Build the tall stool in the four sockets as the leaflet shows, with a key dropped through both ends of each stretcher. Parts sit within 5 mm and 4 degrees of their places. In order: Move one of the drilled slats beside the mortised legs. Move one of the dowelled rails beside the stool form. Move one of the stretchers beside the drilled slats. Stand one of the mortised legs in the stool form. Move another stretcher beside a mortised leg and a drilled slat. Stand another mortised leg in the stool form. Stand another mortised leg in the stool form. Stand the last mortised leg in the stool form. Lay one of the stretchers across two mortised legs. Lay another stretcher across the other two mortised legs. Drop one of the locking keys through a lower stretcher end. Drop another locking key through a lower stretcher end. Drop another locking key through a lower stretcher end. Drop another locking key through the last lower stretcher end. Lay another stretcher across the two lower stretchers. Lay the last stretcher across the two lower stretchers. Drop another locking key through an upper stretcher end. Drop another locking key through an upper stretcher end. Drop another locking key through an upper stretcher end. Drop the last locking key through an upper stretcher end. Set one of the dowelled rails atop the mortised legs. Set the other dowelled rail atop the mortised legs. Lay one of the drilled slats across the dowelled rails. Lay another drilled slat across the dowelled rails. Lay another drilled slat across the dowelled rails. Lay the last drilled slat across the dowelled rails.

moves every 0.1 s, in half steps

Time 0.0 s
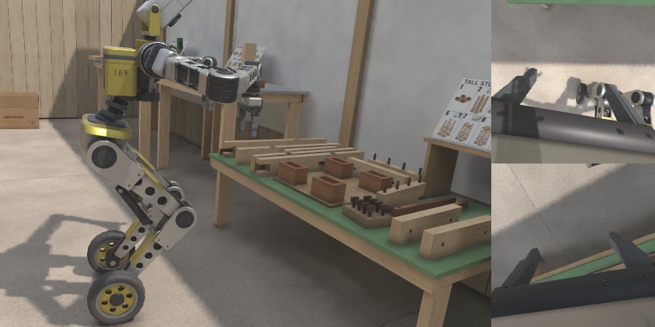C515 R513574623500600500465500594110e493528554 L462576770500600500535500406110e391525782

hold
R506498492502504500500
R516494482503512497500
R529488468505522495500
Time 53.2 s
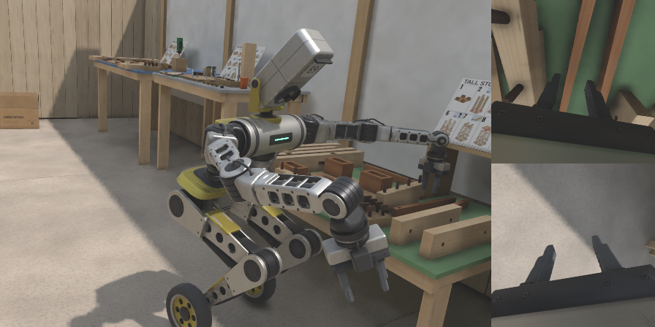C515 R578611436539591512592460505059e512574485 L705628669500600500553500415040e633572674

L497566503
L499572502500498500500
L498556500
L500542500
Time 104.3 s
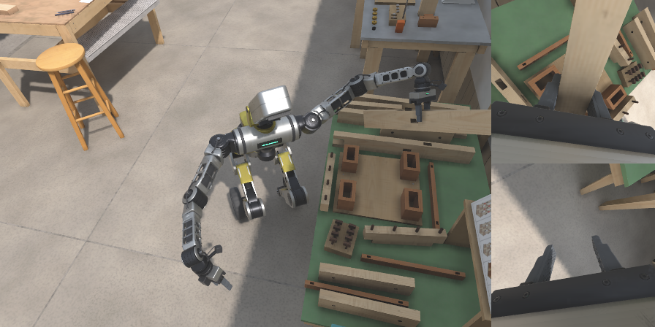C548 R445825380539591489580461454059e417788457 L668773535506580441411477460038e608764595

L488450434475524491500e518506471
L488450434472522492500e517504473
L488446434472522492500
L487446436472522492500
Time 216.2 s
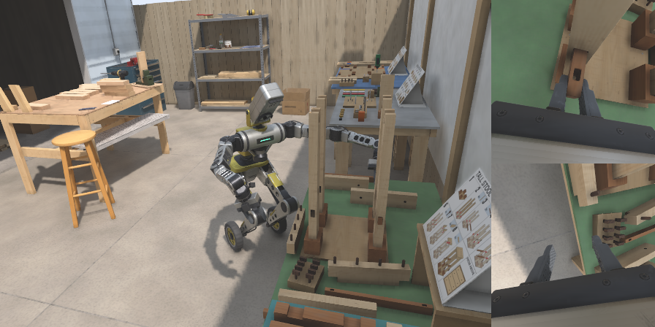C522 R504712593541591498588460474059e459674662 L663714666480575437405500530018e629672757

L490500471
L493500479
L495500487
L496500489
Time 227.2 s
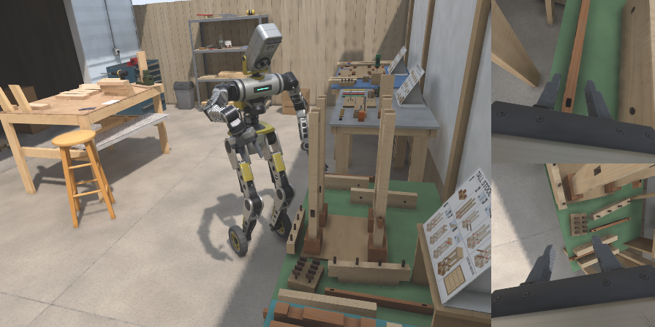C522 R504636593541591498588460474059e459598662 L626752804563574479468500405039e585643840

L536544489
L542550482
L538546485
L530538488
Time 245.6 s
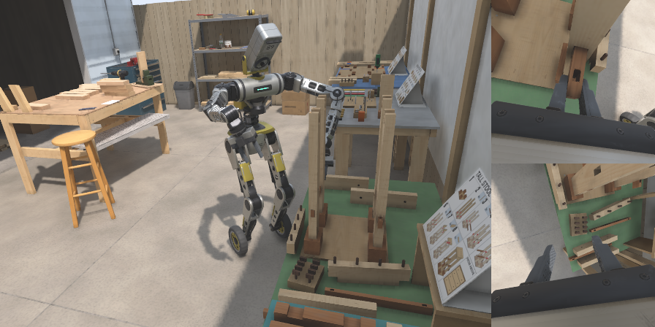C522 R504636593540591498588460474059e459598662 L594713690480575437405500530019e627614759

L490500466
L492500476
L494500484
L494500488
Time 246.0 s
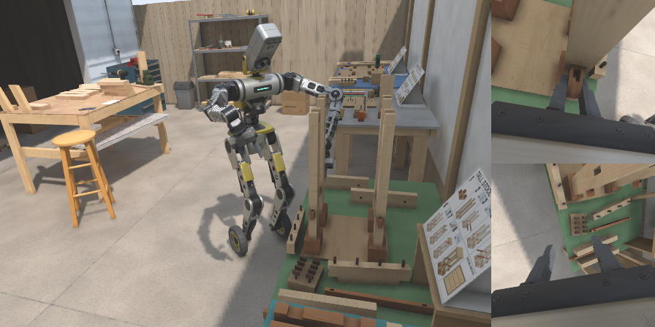C522 R504636593541591498588460474059e459598662 L592713683480575437405500530019e625614754

L497500492
hold
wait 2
L499500497
hold
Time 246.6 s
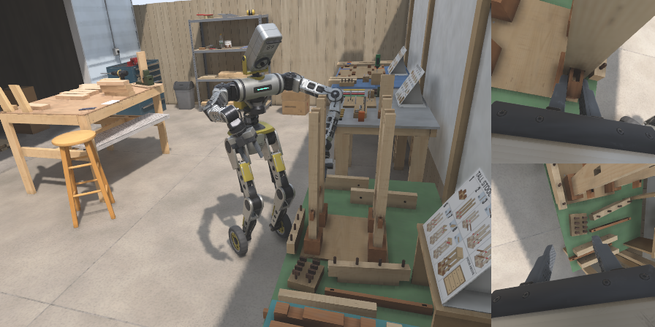C522 R504636593541591498588460474059e459598662 L592713682480575437405500530019e624614754

hold
hold
L498500499497500501514
hold
hold
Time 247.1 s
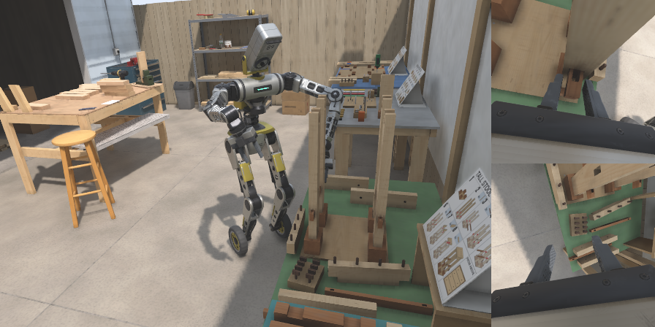C522 R504636593541591498588460474059e459598662 L591713682480574436405500530033e624614754

L500500500500500500500
L502496505
L504488511e509494513
L507476521
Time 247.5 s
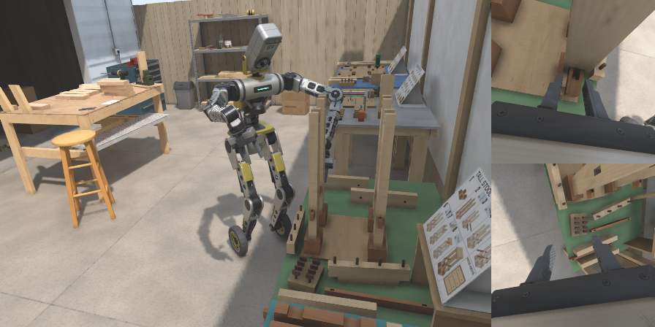C522 R504636593541591498588460474059e459598662 L592712683480574436405500530033e625614755

L508464530
L512458535
L513456537
L508466528
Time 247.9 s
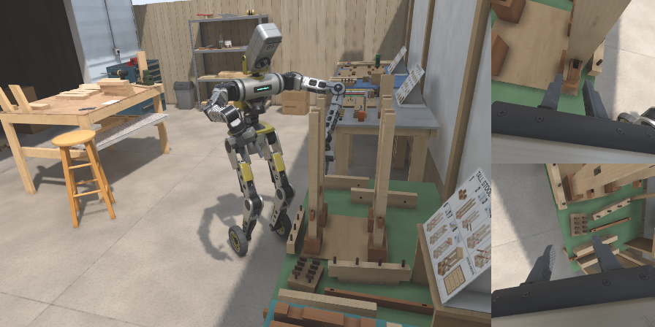C522 R504636593541591498588460474059e459598662 L594704690480574436405500530033e630605761

L503484512
hold
hold
hold
hold
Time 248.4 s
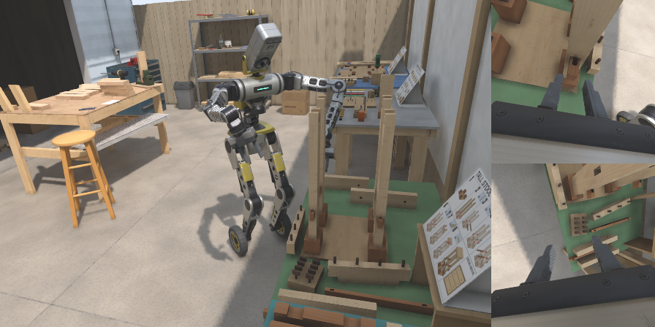C522 R504636593541591498588460474059e459598662 L595702692480574436405500530033e631603763

L502500501
hold
hold
hold
L495494506496504505500
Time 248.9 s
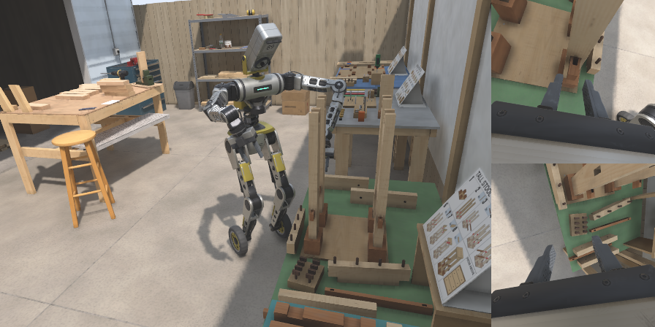C522 R504636593541591498588460474059e459598662 L595702692480574436405500530033e631603763

L488484512490510511500
L476476517485516517500
L468468516482518518500
L467466513481518515500
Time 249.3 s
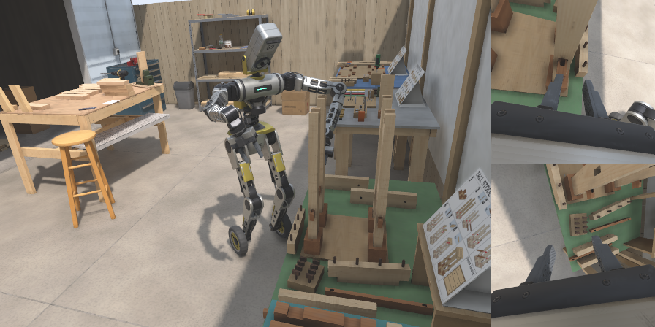C522 R504636593541591498588460474059e459598662 L591698695468567433408494538033e634611778

L466466506480518515507
L457462502478518514500
L447456495476518513500
L434448484472520511500e475552524
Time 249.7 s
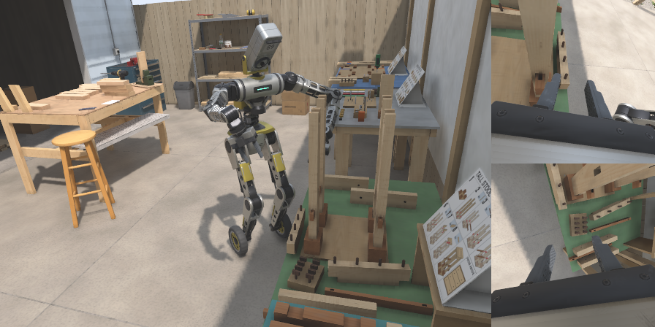C522 R504636594541591498588460474059e459598662 L581689696451550429416492553040e630624793

L425444475469520509500e475550506
L419444470467518509500
L414444467470518508500
L414446466469518505500
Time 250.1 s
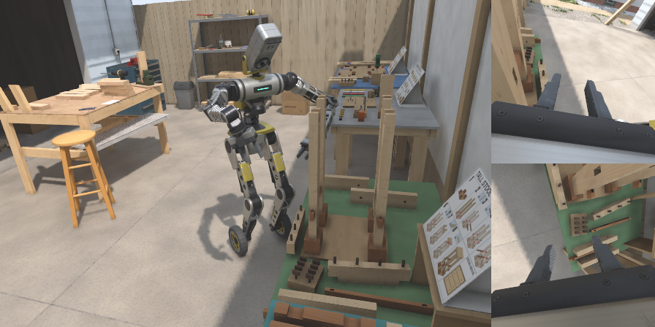C522 R504636593541591498588460474059e459598662 L564677690438531428424501565040e624635792

L415448464469518505500
L420452468469518505500e459548465
L424452473469520505500
L432454480469520505500
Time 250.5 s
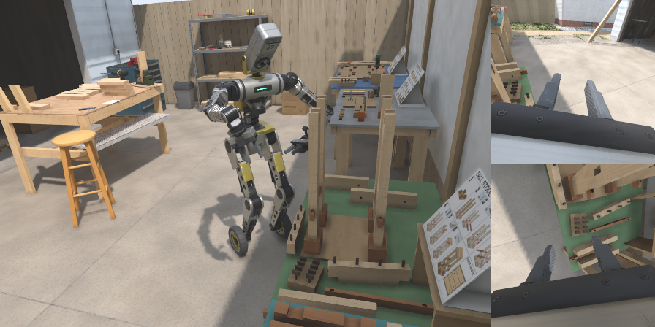C522 R504636593541591498588460474059e459598662 L546666683427512433434515574040e616645784

L435458487471520506500
L444462493472522507500
L450464498472524507500
L457468506473524509500
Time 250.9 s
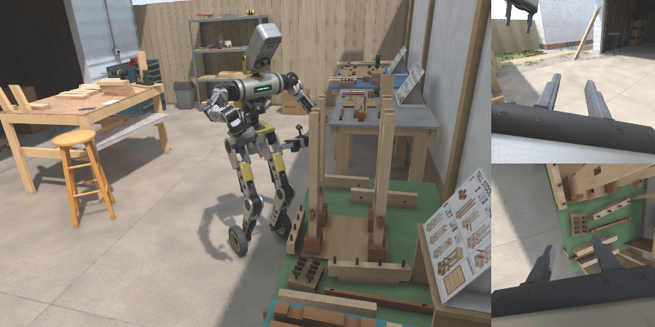C522 R504636593541591498588460474059e459598662 L534658681417495445446529579040e606653778

L464470511473522509500e472516475
L476476513479520507500e482508478
L483484512487516505500
L492492507494508504500
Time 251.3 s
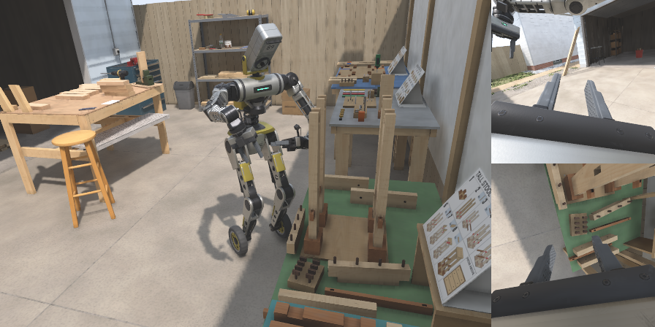C522 R504636593541591498588460474059e459598662 L528653683410482459456539581040e601655773

hold
L500500500500500500500
hold
B500500499
B500500494
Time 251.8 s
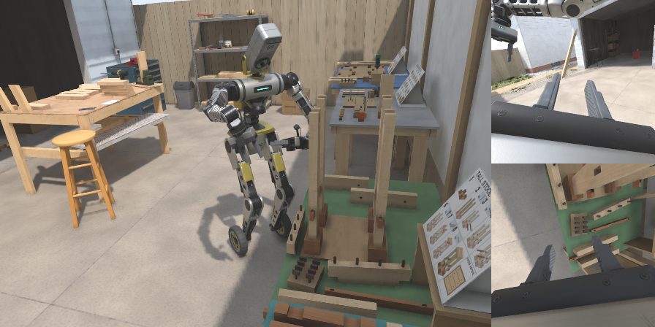C522 R504636593541591498588460474059e459598662 L527652683410481461457539581040e600656773

B500500485
B500500473
R497500501 B500500461
R496500500 L498500499 B500500451
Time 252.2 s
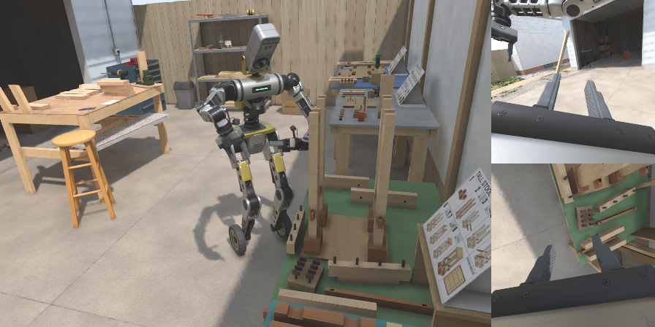C522 R487636595540591494585461466059e450598666 L519652682407482469464539585040e600656766

B500500443
L498500499500502500500 B500500436
B500500429
R497500501 B500500425
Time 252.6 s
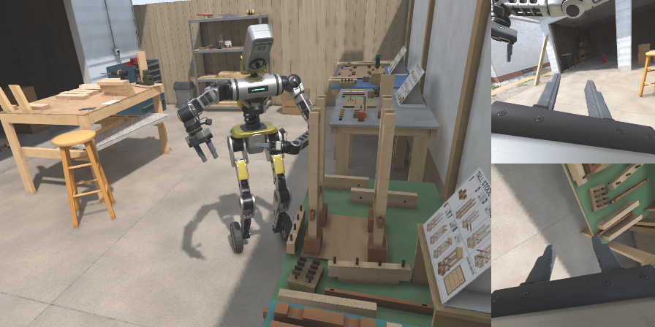C522 R457636601539591488578460452059e431598678 L503652681403481486480539590040e597656748

L499500502 B500500422
B500500421
B500500422
B500500424
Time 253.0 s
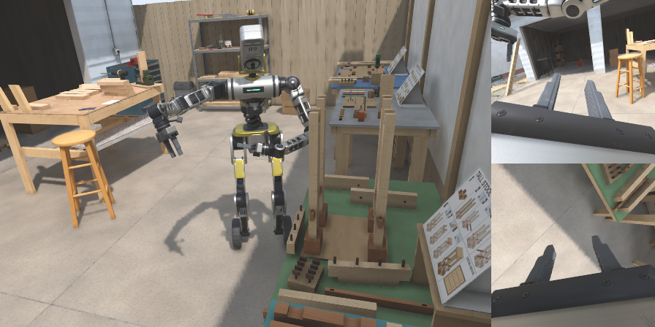C522 R413636620534591478563460433059e410598699 L479652686403481512504539592040e588656728

B500500428
B500500434
B500500442
R503500499 B500500450
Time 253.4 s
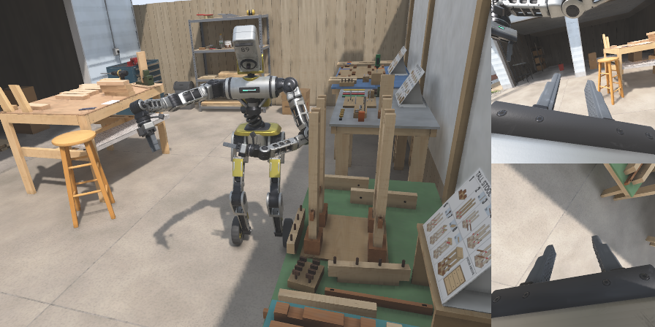C522 R388636639530591472550460423059e397598720 L464652692406481529520539590040e578656713

B500500459
R501500498 B500500470
R501500498 L503500499 B500500481
hold
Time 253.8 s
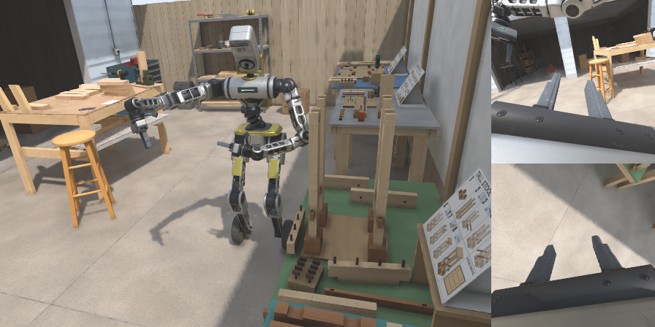C522 R375636651527591469542460419059e393598731 L457652696409482538529539587040e572656706

R504500497 L503500499500498500500 B504500499
B510500501
B518500500
B525500500
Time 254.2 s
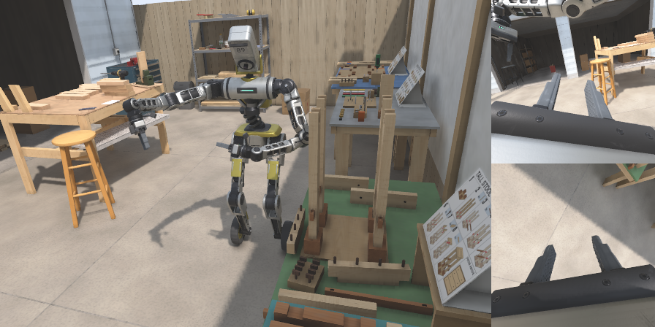C522 R374636646527591470543460419059e392598727 L455652691409482537528539588040e571656703

B533500500
B539500500
B545500500
B551500500
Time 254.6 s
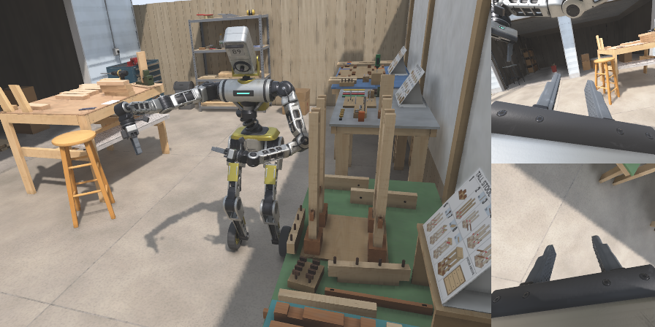C522 R369636629527591470543460419059e387598711 L450652674409482537528539588040e566656687

B556500500
B561500500
B564500500
B567500500
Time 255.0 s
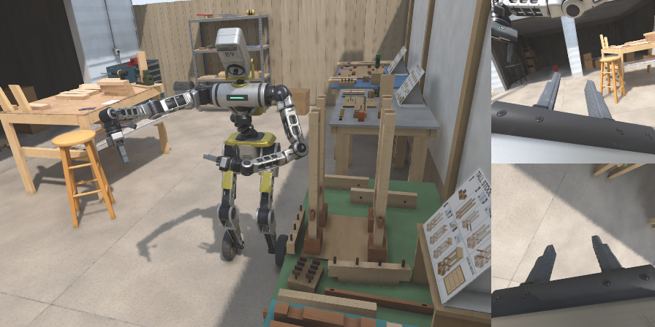C522 R361636603527591470543460419059e379598687 L442652649409482537528539588040e558656663

B570500501
B572500501
B573500500
B572500500
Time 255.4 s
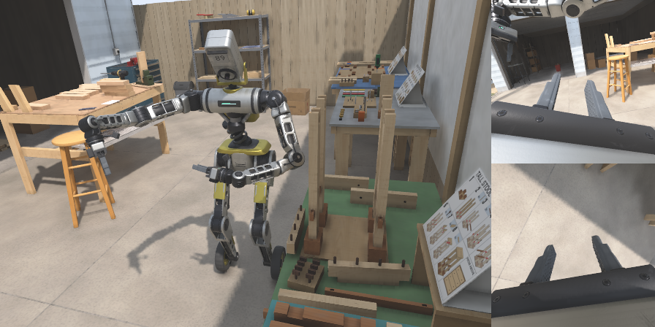C522 R352636573527591470543460419059e370598657 L433652619409482537528539588040e549656633

B572500500
B570500501
B568500501
B565500500
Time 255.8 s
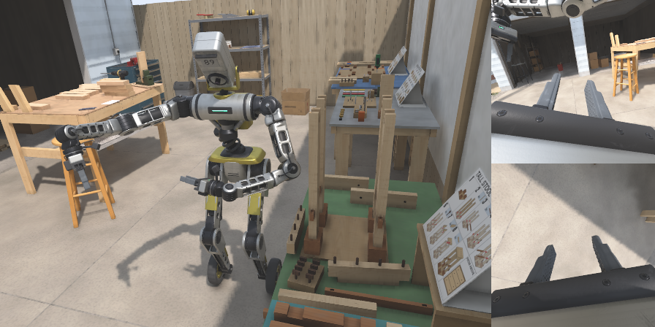C522 R343636544527591470543460419059e362598628 L424652590409482537527539588040e540656604

B562500500
B558500500
B552500500
B546500500
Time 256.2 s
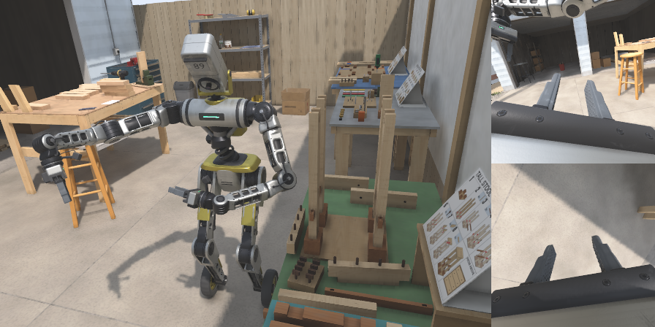C522 R336636521527591470543461419059e354598603 L417652567409482537528539588040e533656580

B541500501
B535500500
B527500500
B520500500
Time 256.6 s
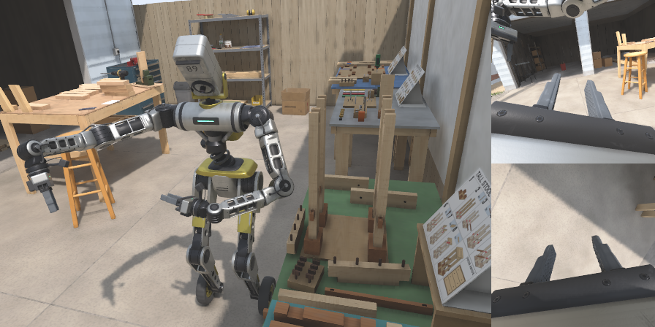C522 R332636507527591470543461419059e350598589 L413652554409482537527539588040e529656565

B513500500
hold
hold
hold
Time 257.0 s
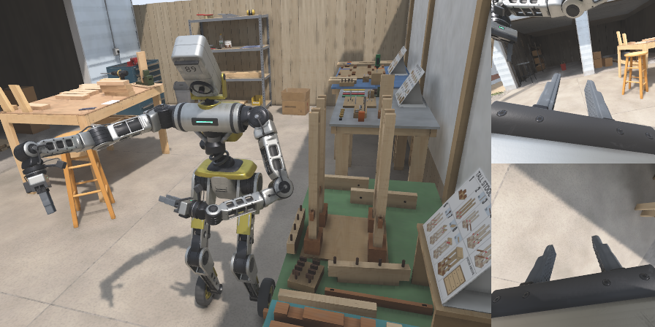C522 R332636505527591470543460419059e349598586 L413652552409482537528539588040e528656562

hold
hold
hold
hold
L520508496502500492500
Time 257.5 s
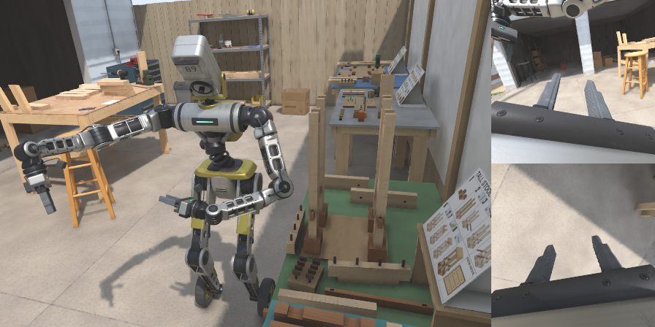C522 R332636506527591470543460419059e349598586 L413652552409481537527539588040e528656562

L544518492504502482500
L566528487506502474500
L578534486507502468500e577454484
L580538485508500464500e577448484
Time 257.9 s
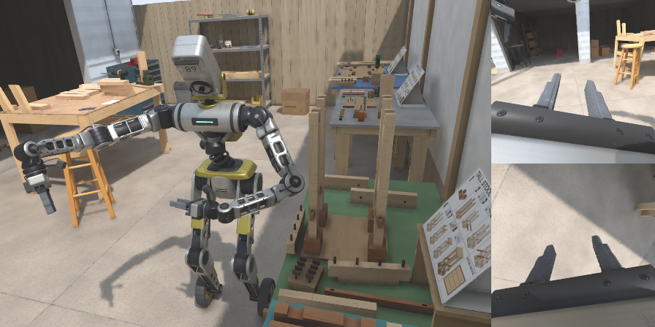C522 R332636506527591470543460419059e349598586 L425658549407497537535530589040e541649560

L578540484510498465504e570448489
L575542487512498466500e561452494
L572542488510496465500e553452496
L570544489510496465500e547454498
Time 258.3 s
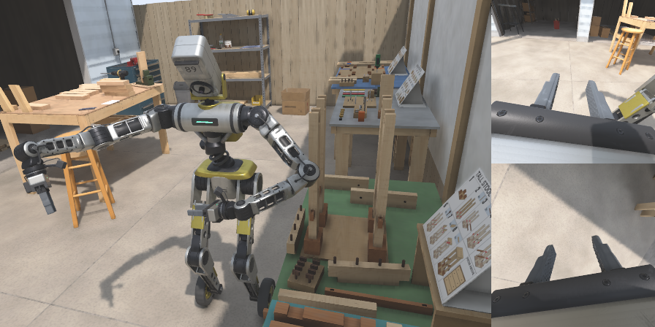C522 R332636506527591470543460419059e349598586 L442666546408518535538513592044e555638559

L569546491512496466500e540456499
L567546490511494468500
L567544490509492467500
L564544491510492465500
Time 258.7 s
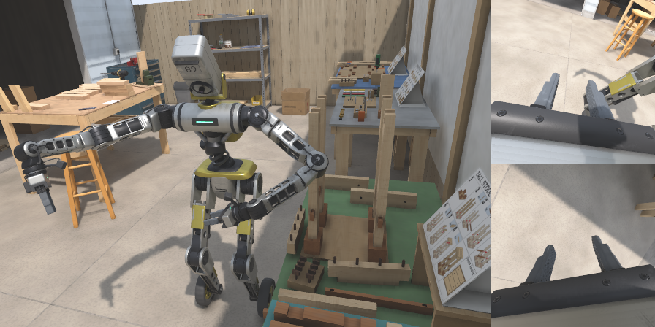C522 R332636506527591470543460419059e349598586 L457676544414538533535496594044e563630559

L562544492512492466500
L560542491511490468500
L558540490509490467500
L556538494510490465500
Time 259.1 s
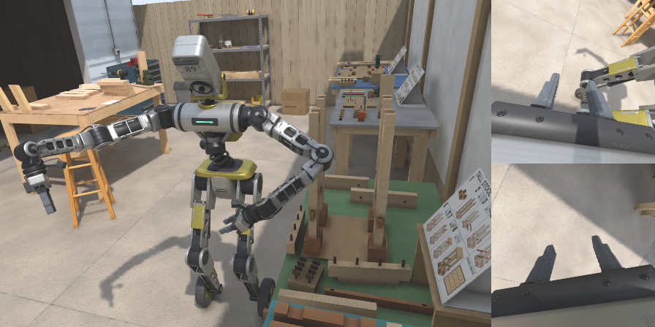C522 R332636506527591470543460419059e349598586 L468684543422554532526482595044e567623560

L554536493511488468500
L554536493511486468500e510476498
L554534493509486467500
L552532494509486467500
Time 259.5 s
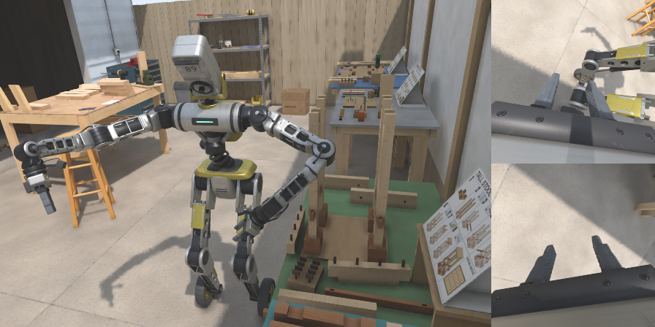C522 R332636506527591470543460419059e349598586 L480692541434569530511470595044e569618560

L549530495511486468500
L547530494510484469500
L547530494508484469500
L546528496508484469500
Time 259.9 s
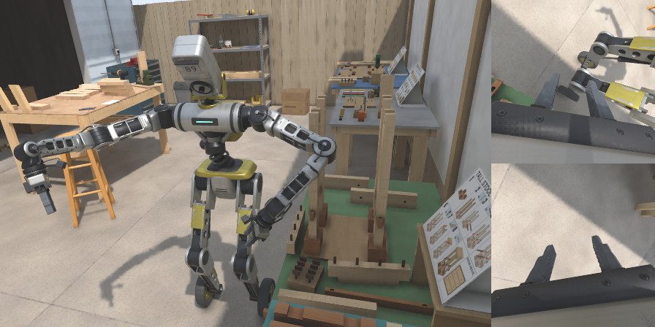C522 R332636506527591470543460419059e349598586 L492700540450582529490462592044e570617559

L545528495510484469500
L544530497510482469500
L543530498510482469500
L543530498510482469500
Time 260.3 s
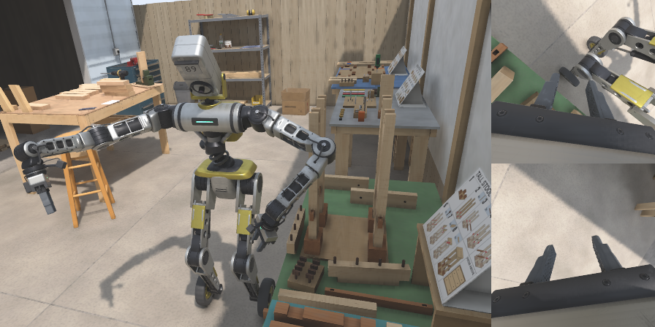C522 R332636506527591470543460419059e349598586 L502706539466589530469459586044e569617558

L542532500510482469500
L542534500508482469500
L541534502508482469500
L541536502509482471500
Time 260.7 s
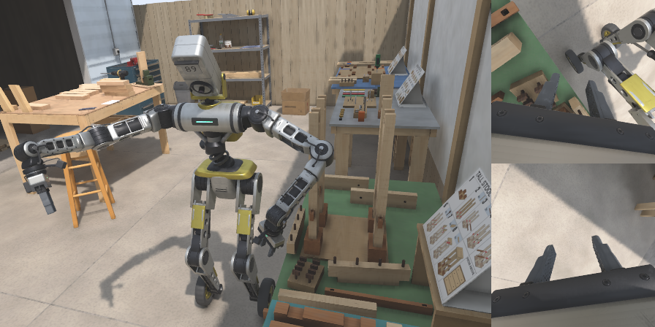C522 R332636506527591470543460419059e349598586 L511713539483593533449463577044e566619557

L541540502509480471500e479514483
L542544505510480469500
L541544502508482469500
L542546505508482470500
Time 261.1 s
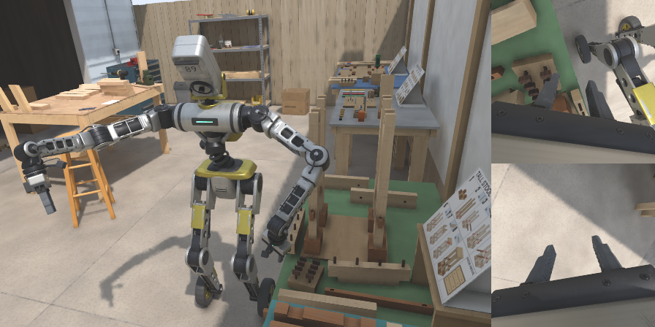C522 R332636506527591470543460419059e349598586 L520722540499592539431471566044e562623553

L542548505508482470500
L543550507508482469500
L543552507508482469500
L541554507506482469500
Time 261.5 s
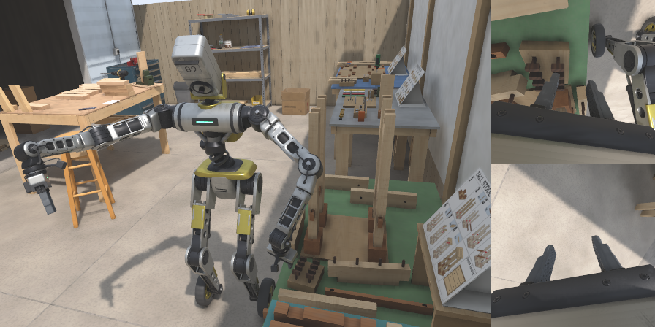C522 R332636506527591470543460419059e349598586 L529733541513588545417485554044e554631552

L539552506506484469500
L533544505506488474500
L524532505504490482500
L514516502501496489500
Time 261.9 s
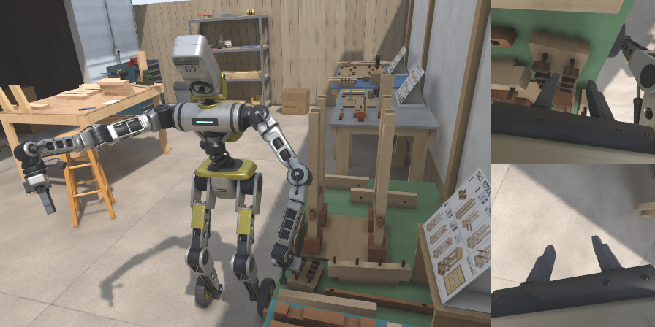C522 R332636505527591470543460419059e349598586 L536742543524582551411499545044e545639551

hold
L500500500500500500500
hold
hold
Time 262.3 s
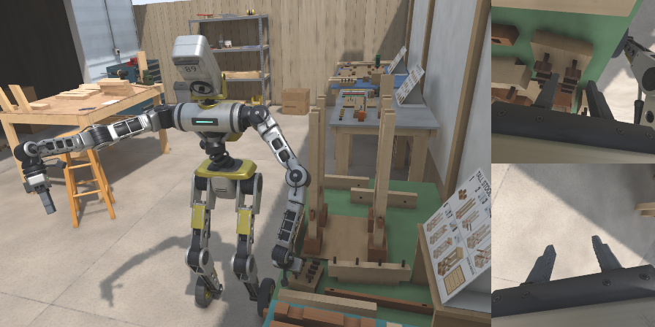C522 R332636506527591470543460419059e349598586 L537743543525582551410500544044e544640551

L502514510
L507528519500502500500
L511536523
L510534520
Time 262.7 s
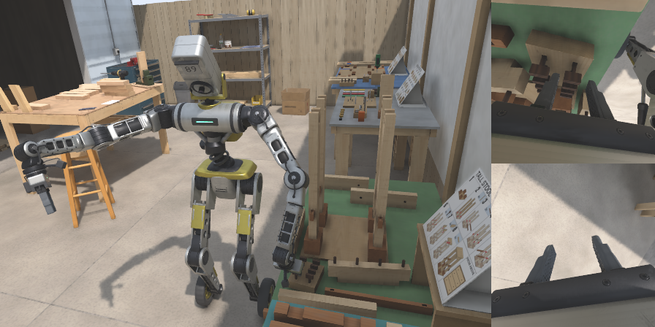C522 R332636506527591470543460419059e349598586 L538748546526582551411500545044e542643553

L509528518
L505520513
L505514509
L504510506
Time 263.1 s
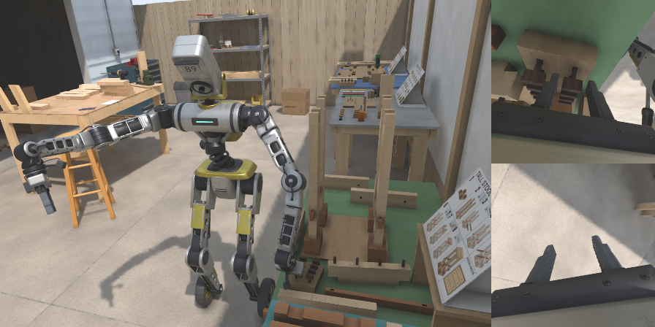C522 R332636506527591470543460419059e349598586 L540753549526582551411500545044e540646555

L501506503
hold
hold
L500500500
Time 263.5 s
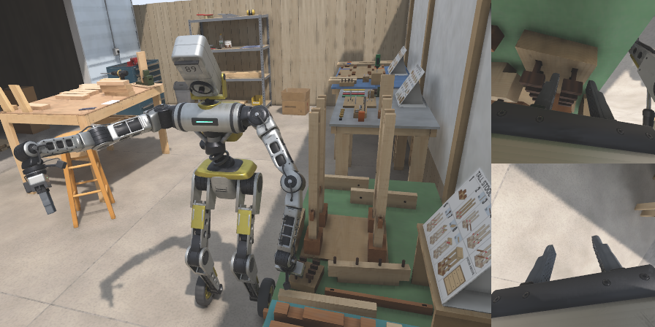C522 R332636506527591470543460419059e349598586 L540753549526582551411500545044e539646556

L500500500500500500460
L500500500500500500460
L500500500500500500469
hold
L500498500
L500488500
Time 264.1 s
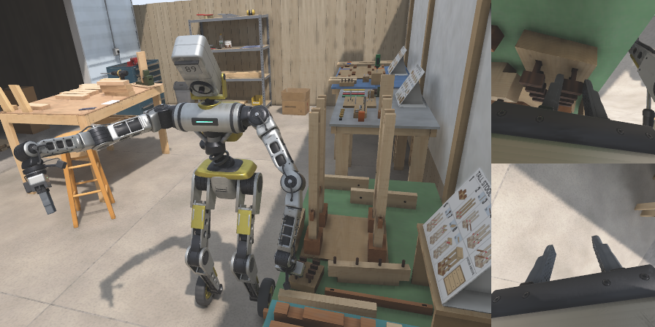C522 R332636506527591470543460419059e349598586 L540753549526582551411500545031e540646556

L500474500
L500452500e545458486
L502438501e552448485
L502456501
